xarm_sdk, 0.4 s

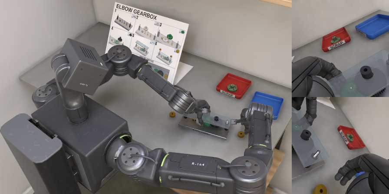R 535 -323 908, 0 0 -100, 80 60 0, 35, tips 13 16 104, 20 63 105, 5 63 105, -8 34 55, -18 33 50. L 495 -167 893, 9 -26 -96, -96 -27 -2, 36, tips 12 -11 104, 20 -64 105, 6 -56 105, -9 -36 47, -18 -35 43. Base. Camera -303 -671 1909, 51 52 -69, 66 -75 -8
right.set_servo_cartesian([535.3, -323.1, 908.5, 179.9, 0.3, 127.0])
right.set_gripper_position(365)
right.move_thumb(12.9, 15.9, 104.4)
right.move_index(20.1, 62.9, 105.3)
right.move_middle(5.4, 63.2, 105.4)
right.move_ring(-8.5, 34.2, 55.5)
right.move_little(-18.1, 32.8, 50.3)
left.set_servo_cartesian([495.2, -167.3, 892.5, -178.7, -15.8, -74.5])
left.set_gripper_position(379)
left.move_thumb(11.9, -11.2, 104.4)
left.move_index(19.9, -63.7, 104.8)
left.move_middle(5.6, -55.8, 104.9)
left.move_ring(-8.9, -35.7, 47.3)
left.move_little(-18.3, -35.0, 43.1)
base.move(0.0, 0.0, 0.0)

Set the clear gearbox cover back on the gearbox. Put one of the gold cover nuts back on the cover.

right.set_servo_cartesian([535.3, -323.3, 907.9, 179.9, 0.3, 127.0])
right.set_gripper_position(366)
right.move_thumb(13.0, 15.8, 104.4)
right.move_index(20.1, 63.5, 105.3)
right.move_middle(5.6, 63.4, 105.4)
right.move_ring(-8.5, 34.3, 55.5)
right.move_little(-17.9, 32.7, 50.3)
left.set_servo_cartesian([495.4, -167.4, 892.0, -178.7, -15.8, -74.6])
left.set_gripper_position(431)
left.move_thumb(12.0, -8.4, 104.5)
left.move_index(20.0, -65.6, 105.0)
left.move_middle(5.6, -57.7, 105.2)
left.move_ring(-9.0, -35.8, 47.0)
left.move_little(-18.0, -35.0, 43.2)
base.move(0.1, 0.0, 0.0)
